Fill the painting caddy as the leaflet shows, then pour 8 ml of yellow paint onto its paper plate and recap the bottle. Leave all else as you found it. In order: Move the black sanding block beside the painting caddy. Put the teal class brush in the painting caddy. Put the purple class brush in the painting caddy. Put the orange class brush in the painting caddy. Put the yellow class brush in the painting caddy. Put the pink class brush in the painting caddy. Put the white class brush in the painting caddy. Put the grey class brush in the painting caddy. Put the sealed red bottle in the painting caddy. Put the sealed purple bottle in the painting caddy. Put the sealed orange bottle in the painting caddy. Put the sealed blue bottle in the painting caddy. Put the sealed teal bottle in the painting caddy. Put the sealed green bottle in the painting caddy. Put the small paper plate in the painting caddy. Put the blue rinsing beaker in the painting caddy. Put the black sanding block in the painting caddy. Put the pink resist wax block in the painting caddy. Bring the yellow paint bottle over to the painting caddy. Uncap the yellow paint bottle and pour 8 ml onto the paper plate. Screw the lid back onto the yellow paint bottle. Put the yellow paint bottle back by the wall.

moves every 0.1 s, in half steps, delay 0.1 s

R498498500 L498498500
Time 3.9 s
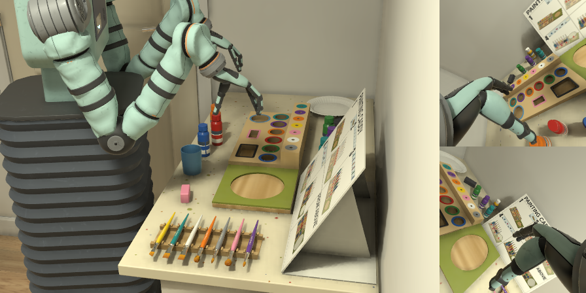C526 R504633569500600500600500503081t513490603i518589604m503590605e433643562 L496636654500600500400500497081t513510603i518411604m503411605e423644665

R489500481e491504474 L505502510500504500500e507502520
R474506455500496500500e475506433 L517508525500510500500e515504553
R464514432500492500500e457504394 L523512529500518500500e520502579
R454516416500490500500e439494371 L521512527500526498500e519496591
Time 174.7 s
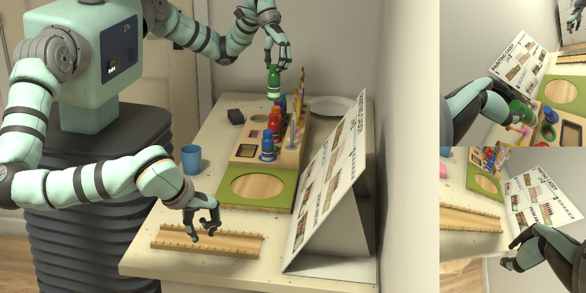C526 R484665489501600500587500550012t513522604i513556606m505536562e395634490 L530630627484597485431500573021t513478604i517445605m503444605e497638697

L496604501500474500500e417584467
L496602501500476500500e412574465
L496586501502482499500e425554470
L499564503502490499500e445534480
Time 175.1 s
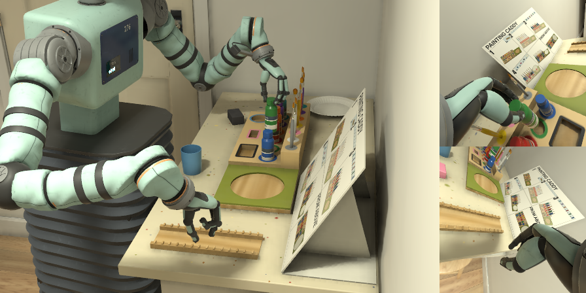C526 R484665489500600500587500550012t513522604i513556606m505536562e395634490 L529653626486597481419500558021t513478604i517445605m503444605e478656691

L499534503
hold
hold
hold
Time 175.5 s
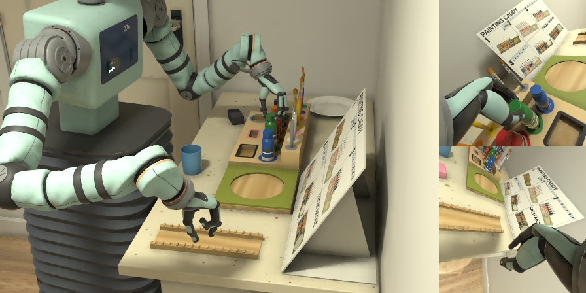C526 R484665489500600500587500550012t513522604i513556606m505536562e395634490 L529662627487597481416500555021t513478604i517445605m503444605e471661689

hold
hold
L501498502
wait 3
L499502503
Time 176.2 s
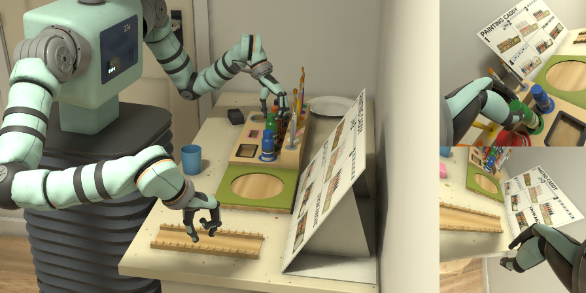C526 R484665489500600500587500550012t513522604i513556606m505536562e395634490 L530662627487597481416500555021t513478604i517445605m503444605e471661689

L498508501501500497500
L498512501
L498514501
L499520503
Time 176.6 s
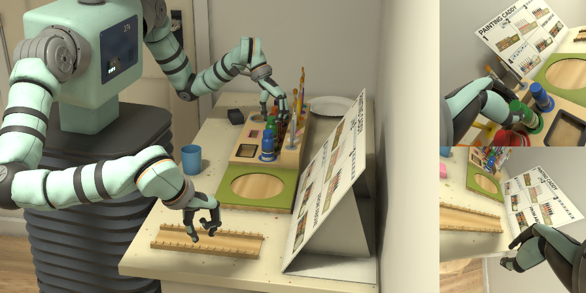C526 R484665489500600500587500550012t513522604i513556606m505536562e395634490 L530665626488598482416500555021t513478604i517445605m503444605e469661689

L499522503
L499512503
L498502501
hold
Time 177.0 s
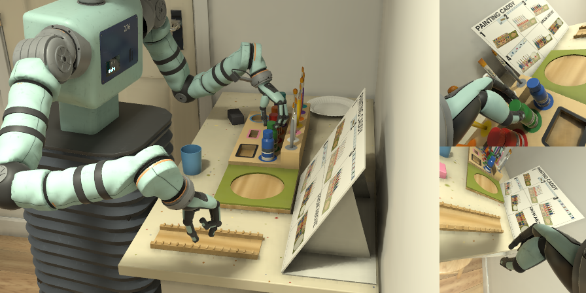C526 R484665489501600500587500550012t513522604i513556606m505536562e395634490 L530669627488598482416500555021t513478604i517445605m503444605e467663688

hold
L499500503t500492499i500505499
L499502503t500497500i500502500m500501500
L499500503t500501500i500499500m500499500
Li500498500m500498500
L499498503t500502500i500498500m500498500
L498490501t500502500i500497500m500497500
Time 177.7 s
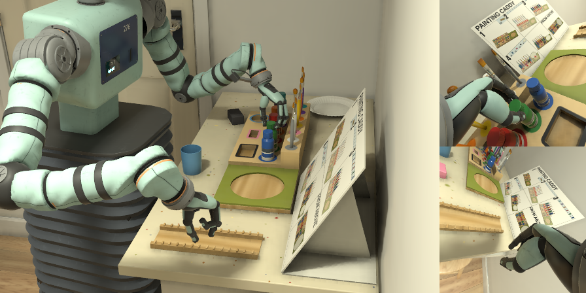C526 R484665489500600500587500550012t513522604i513556606m505536562e395634490 L529669627488598482416500555024t513479605i518444606m503443605e467663688

L499462503t500505500i500494500m500494500
L498434507e541482506
L497418527503502497500e548470525
L496418551507506495500e545458552
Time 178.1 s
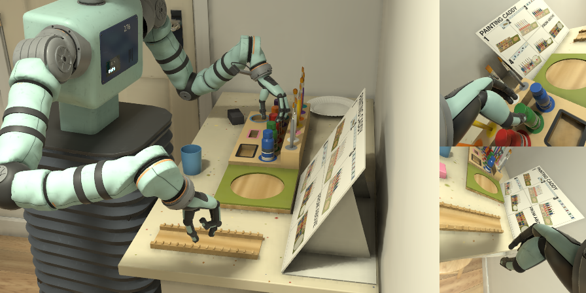C526 R484665489501600500587500550012t513522604i513556606m505536562e395634490 L529661627488598482416500555033t513483605i518438606m503438605e471661689

L493438577507508495500e518458566
L490462598507506495500e484468570
L489482607507506495500e462480563
L489494609507508497500e451486552
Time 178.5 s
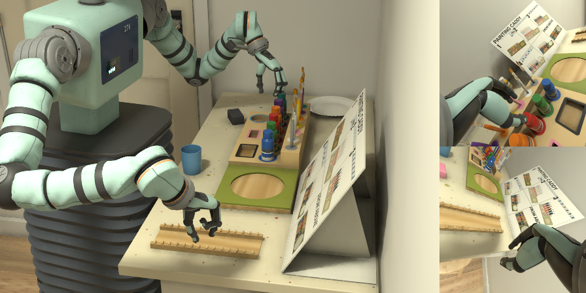C526 R484665489500600500587500550012t513522604i513556606m505536562e395634490 L528648643492599487419501558035t513484605i518437606m503437605e474653703

L491498608507508497500e448490545
L491498608507506495500e448490539
L489500609509506495500e451490533
L490498610509506495500e455488528
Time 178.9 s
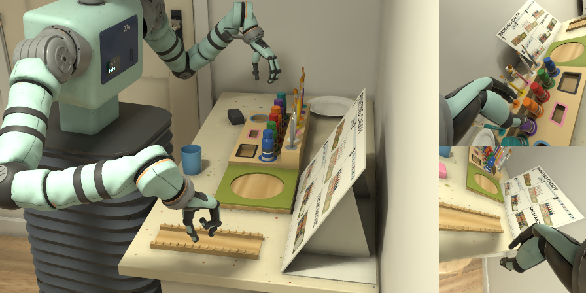C526 R484665489500600500587500550012t513522604i513556606m505536562e395634490 L527648666495600492422501563035t513485605i518437606m503437605e463651713

L490498610507506495500e462488523
L491500606507506497500e467488521
L491500589507506497500e477490517
L494498569507504497500e483492513
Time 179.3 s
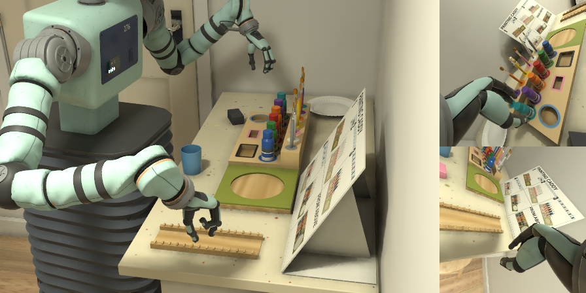C526 R484665489501600500587500550012t513522604i513556606m505536562e395634490 L525648690498600497425501567035t513485605i518437606m503437605e454648718

L496498540
L497498514502500499500
hold
hold
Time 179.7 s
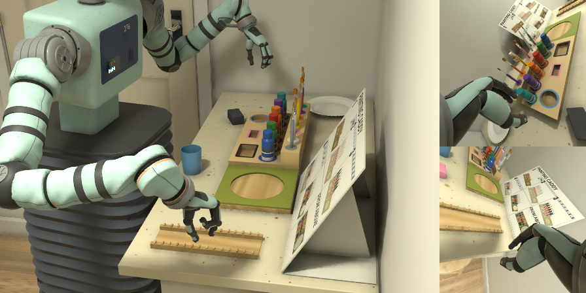C526 R484665489500600500587500550012t513522604i513556606m505536562e395634490 L525648699500600500427500568035t513485605i518437606m503437605e452647720

hold
Le484476525
Le470448550
Le465434556
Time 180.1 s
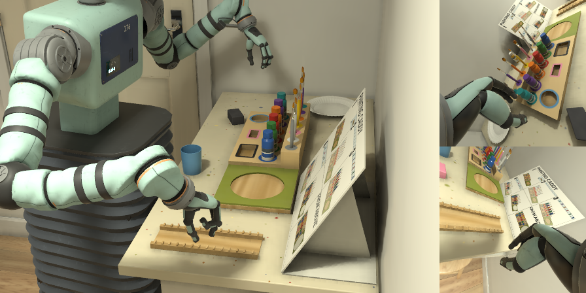C526 R484665489500600500587500550012t513522604i513556606m505536562e395634490 L525648699500600500427500568035t513485605i518437606m503437605e450645722

Le468426552
Le473420548
Le478414544
Le483436530
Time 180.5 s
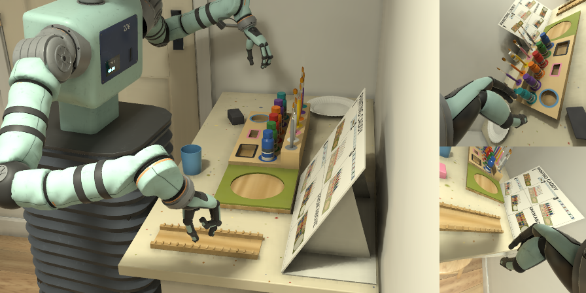C526 R484665489500600500587500550012t513522604i513556606m505536562e395634490 L525648699500600500427500568035t513485605i518437606m503437605e444629734

hold
hold
hold
L517496506504508499500t500493500i500506500m500505500
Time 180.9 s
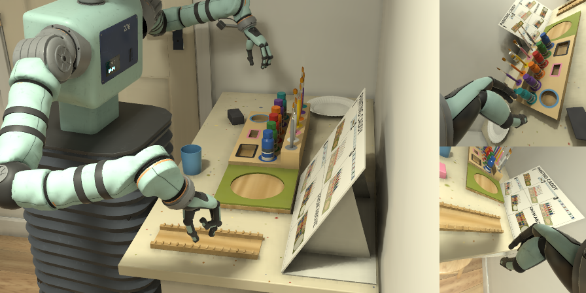C526 R484665489500600500587500550012t513522604i513556606m505536562e395634490 L525648699500600500427500568035t513485605i518437606m503437605e442621737

L537496512507516497500
L539498513509522496500i500506500m500505500
L534498511513530495500t500495500i500505500m500505500
L529496510515534494500t500497499i500503499m500501499
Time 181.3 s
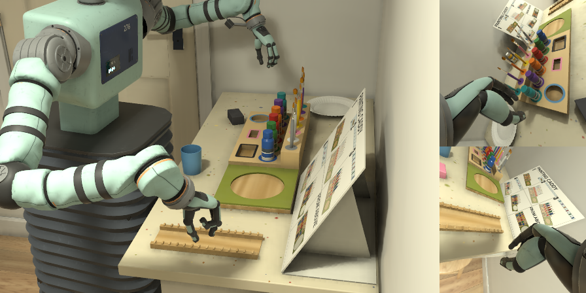C526 R484665489500600500587500550012t513522604i513556606m505536562e395634490 L532648702502600506437497577023t513478605i518443606m503442605e449619737

L527496509514534493500t500493498i500505498m500502499
L527496509514534493500t500499500i500501500m500501500
L527496509515534494500t500497499i500503500m500502500
L529496508515534494500t501494498i500504499m500503499
